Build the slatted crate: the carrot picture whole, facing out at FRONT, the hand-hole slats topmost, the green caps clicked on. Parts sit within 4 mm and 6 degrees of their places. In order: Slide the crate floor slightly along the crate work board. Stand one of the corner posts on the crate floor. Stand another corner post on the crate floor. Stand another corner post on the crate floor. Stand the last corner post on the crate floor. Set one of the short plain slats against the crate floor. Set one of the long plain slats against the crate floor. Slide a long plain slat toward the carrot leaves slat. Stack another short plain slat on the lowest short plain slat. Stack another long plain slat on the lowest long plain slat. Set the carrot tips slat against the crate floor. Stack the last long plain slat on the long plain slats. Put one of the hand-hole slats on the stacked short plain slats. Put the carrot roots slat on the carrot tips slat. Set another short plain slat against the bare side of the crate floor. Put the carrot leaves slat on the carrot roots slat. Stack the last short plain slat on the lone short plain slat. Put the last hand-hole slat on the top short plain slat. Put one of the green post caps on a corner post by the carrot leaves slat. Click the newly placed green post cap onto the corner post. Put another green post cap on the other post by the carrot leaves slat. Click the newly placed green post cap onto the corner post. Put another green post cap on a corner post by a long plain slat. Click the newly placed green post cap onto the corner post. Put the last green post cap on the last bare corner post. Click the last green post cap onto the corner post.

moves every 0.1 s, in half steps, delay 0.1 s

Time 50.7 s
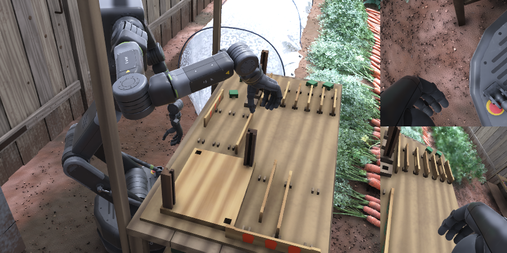C535 R553655497500600500581500559037t515521624i521573626m504573625r488573622l472576609e463623462 L467816666435576494424435495042t515482625i521425625m504425625r488424622l473422609e454691680

B490528556
B490530560
B491528556
B493524546
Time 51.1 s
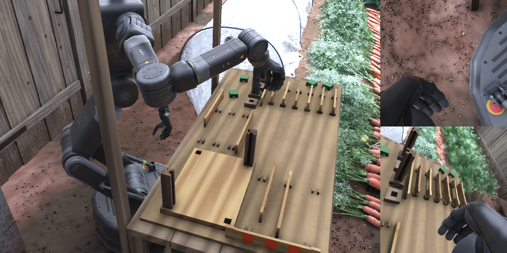C535 R561654528500600499571500571037t515521624i521573626m504573625r488573622l472576609e477623478 L450816680437576484426435483042t515482625i521425625m504425625r488424622l473422609e435691692

B495515530
hold
hold
hold
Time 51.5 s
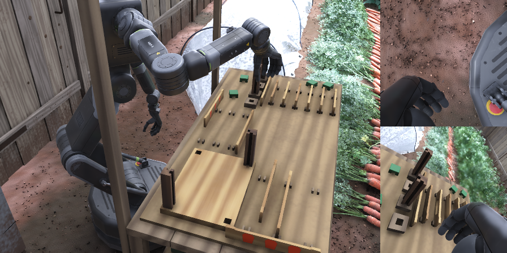C535 R563654548500600499564500577037t515521624i521573626m504573625r488573622l472576609e485623489 L438816688439576478428435476042t515482625i521425625m504425625r488424622l473422609e422691698

hold
R499496506
hold
hold
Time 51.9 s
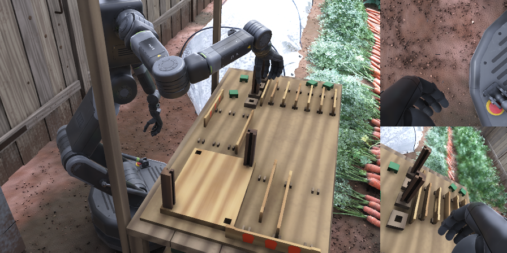C535 R564655545500600500564500577037t515521624i521573626m504573625r488573622l472576609e485623489 L439816687439576479428435476042t515482625i521425625m504425625r488424622l473422609e422691697

hold
hold
hold
R500498514500508500500
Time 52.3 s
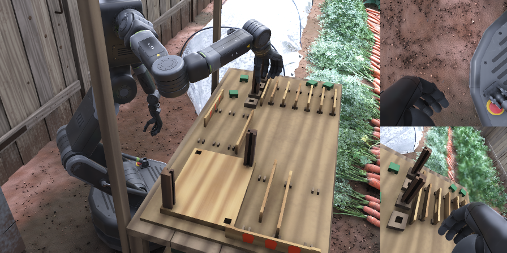C535 R563654546500600500564500577037t515521624i521573626m504573625r488573622l472576609e485623489 L439816687439576479428435476042t515482625i521425625m504425625r488424622l473422609e422691697

R501498526500518500500 L500500502
R504500540500530500500
R506502554498542500500
R506502568498554500500
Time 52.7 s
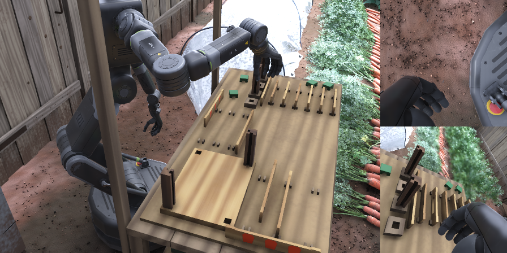C535 R564655550500600500573500568037t515521624i521573626m504573625r488573622l472576609e486622489 L439816687439576478428435476042t515482625i521425625m504425625r488424622l473422609e422691697

R507502580500562498500
R508504586502568498500
R508504586502570500500e576406564
R507504584502568500500
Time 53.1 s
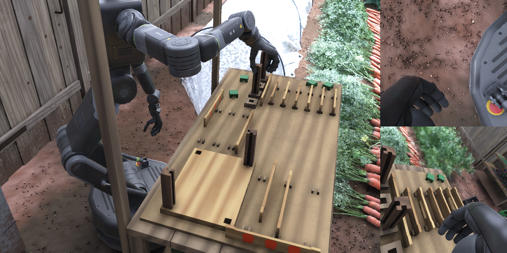C535 R565656566500600499595500530037t515521624i521573626m504573625r488573622l472576609e496608495 L439816687439576478428435476042t515482625i521425625m504425625r488424622l473422609e422691697

R507502582502566500500
R506500572502558500500
R504502558500548500500
R503500542500536500500
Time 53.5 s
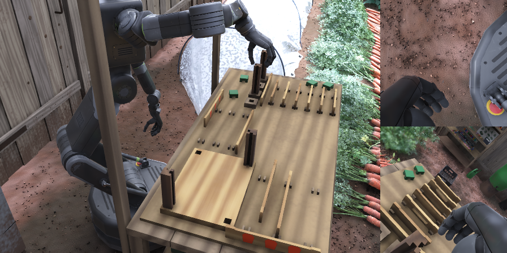C535 R567657583500600500599500483037t515521624i521573626m504573625r488573622l472576609e513590516 L439816688439576478428435476042t515482625i521425625m504425625r488424622l473422609e422691697

R501498526500522500500
R499498512502510500500
hold
hold
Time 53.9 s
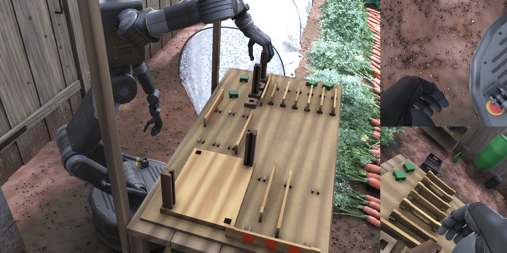C535 R568657590500600500594500465037t515521624i521573626m504573625r488573622l472576609e518585527 L439816688439576478428435476042t515482625i521425625m504425625r488424622l473422609e422691697

hold
hold
hold
hold
R498498498
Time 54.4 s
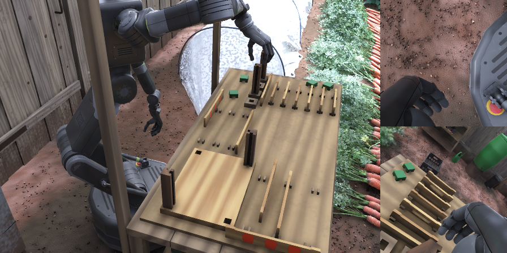C535 R568657589500600500594500465037t515521624i521573626m504573625r488573622l472576609e518585527 L439816688439576478428435476042t515482625i521425625m504425625r488424622l473422609e422691697

hold
hold
hold
R500512502
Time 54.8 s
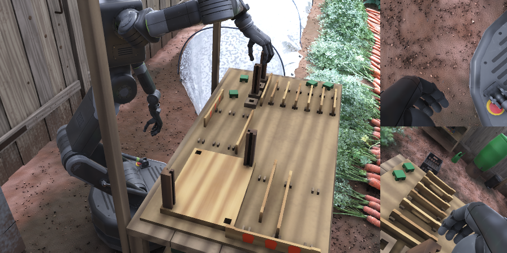C535 R567657589500600500594500465037t515521624i521573626m504573625r488573622l472576609e518585526 L439816688439576478428435476042t515482625i521425625m504425625r488424622l473422609e422691697

R500524500
R500536500498502500500
R498542500t500501500i500499500r500498500l501498500
R498538502500500500500t500505499i500497499m500498499
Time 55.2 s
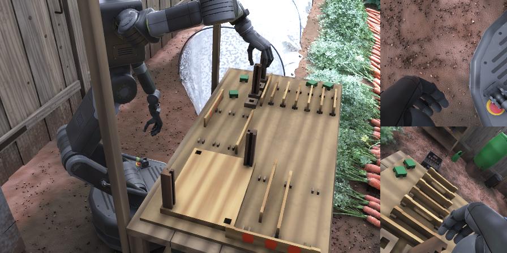C535 R567663589500600499593500464037t515521624i521573626m504573625r488573622l472576609e519587528 L439816688439576478428435476042t515482625i521425625m504425625r488424622l473422609e422691697

R498524502t500502500i500498500m500498500
R498512500t500504500i500498500
Rt500508499i500496500m500498500
Rt500499500i500501500m501500500
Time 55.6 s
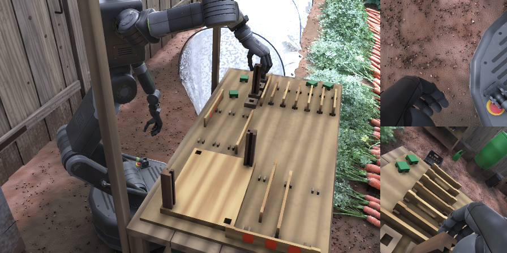C535 R567668589500600500593500464031t515525624i521570625m504571625r488571622l473574609e521589529 L439816688439576478428435476042t515482625i521425625m504425625r488424622l473422609e422691697

Rt500500501i500498500m500497500r500497500l500498500
Rt500502501i500496500m500495500r500495500l500496500
Rt500504500r500495500l500496500
Rt500506500i500495500m500495500r500495500l500495500
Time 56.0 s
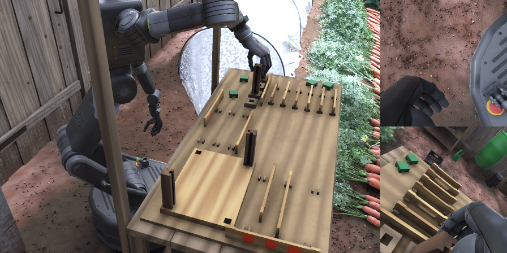C535 R567668589500600500593500464025t515527625i521567625m504567625r488568622l473571609e521589529 L439816688439576478428435476042t515482625i521425625m504425625r488424622l473422609e422691697

Rt500502499i500499500m501500500r500494500l500494500
Rt500507498i500497499m500499499l500494500
Rt501512497i500495499m500498499
Rt501514496i500493498m500496499
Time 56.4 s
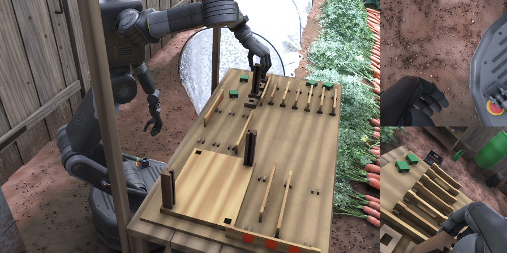C535 R567668589500600500593500464023t515528624i521566625m504567625r488562622l473564609e521589529 L439816688439576478428435476042t515482625i521425625m504425625r488424622l473422609e422691697

Rt501512497
Rt501512497i499492498m500495499r500499500l500499500
Rm500495498
hold
hold
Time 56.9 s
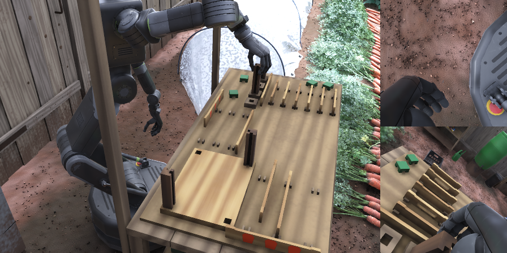C535 R567668589500600500593500464022t515530624i521566626m504566625r488560622l473562609e521589529 L439816688439576478428435476042t515482625i521425625m504425625r488424622l473422609e422691697

R500482502
R500464502
R498446500
R496438498
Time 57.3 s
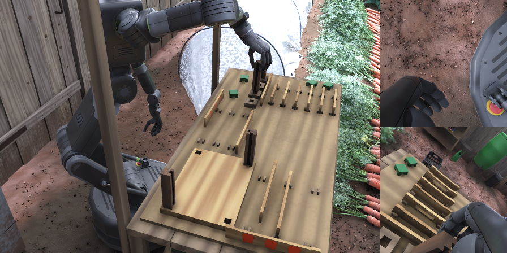C535 R568664589500600500593500464022t515530624i521566626m504566625r488560622l473562609e520588528 L439816688439576478428435476042t515482625i521425625m504425625r488424622l473422609e422691697

R491446489500494500500
R483464474500488500500
R471482453500478500500
R461494436500470500500
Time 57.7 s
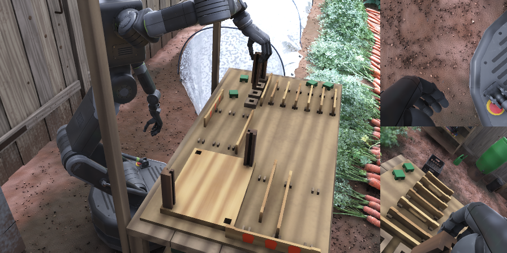C535 R565654585500600500596500471022t515530624i521566626m504566625r488560622l473562609e515585522 L439816688439576478428435476042t515482625i521425625m504425625r488424622l473422609e422691697

R449498419500464500500
R441498408498460500500
R444500414498460500500
R447502423500462500500
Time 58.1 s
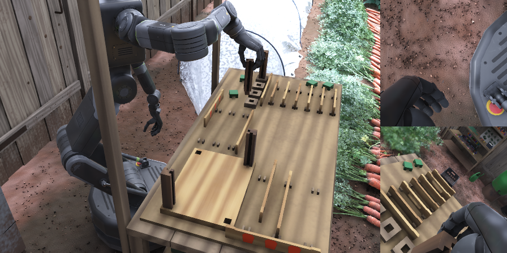C535 R554654567500600499600500498021t515530624i521566626m504566625r488560622l473562609e499601498 L439816687439576478428435476042t515482625i521425625m504425625r488424622l473422609e422691697

R447502423500460500500e397674459
R444502412498458502500e390660484
R436502396496456502500e386638503
R436500396498452500500e397610516
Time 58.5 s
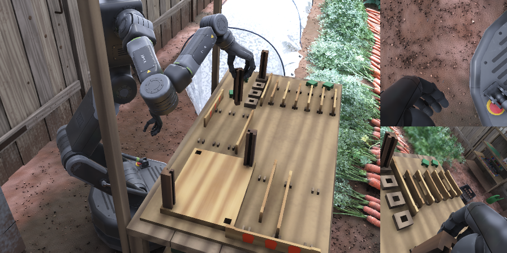C535 R541654548501600500596499528021t515530624i521566626m504566625r488560622l473562609e476638488 L439816688439576478428435476042t515482625i521425625m504425625r488424622l473422609e422691697

R436500396498452502500e416578520
R436500398498452502500e434554519
R436500398500452502500e439522509
R436500396500452502500e431486492
